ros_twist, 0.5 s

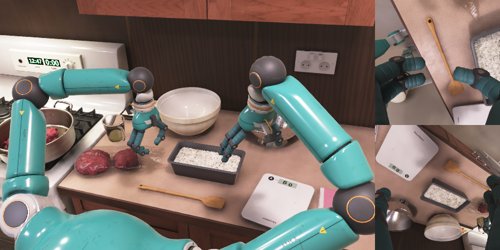R 362 -258 291, 21 15 -97, -57 82 0, 126, tips 0 -75 146, 12 74 147, -12 74 147. L 432 65 176, 0 0 -100, 91 -41 0, 34, tips 0 28 129, 12 -23 131, -12 -23 131. Camera -362 -377 836, 78 31 -54, 33 -94 -6

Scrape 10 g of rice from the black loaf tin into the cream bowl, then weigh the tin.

right_twist: {linear: {x: 0.000, y: 0.000, z: 0.000}, angular: {x: 0.00, y: 0.00, z: 0.00}}
right_gripper: {position: 0.126}
right_thumb: {thumb_x: 0.000, thumb_y: 0.000, thumb_z: 0.000}
right_index: {index_x: 0.000, index_y: 0.000, index_z: 0.000}
right_middle: {middle_x: 0.000, middle_y: 0.000, middle_z: 0.000}
left_twist: {linear: {x: 0.000, y: -0.015, z: -0.139}, angular: {x: 0.01, y: 0.00, z: 0.66}}
left_gripper: {position: 0.024}
left_thumb: {thumb_x: 0.000, thumb_y: -0.006, thumb_z: 0.000}
left_index: {index_x: 0.000, index_y: 0.006, index_z: -0.001}
left_middle: {middle_x: 0.000, middle_y: 0.006, middle_z: -0.001}
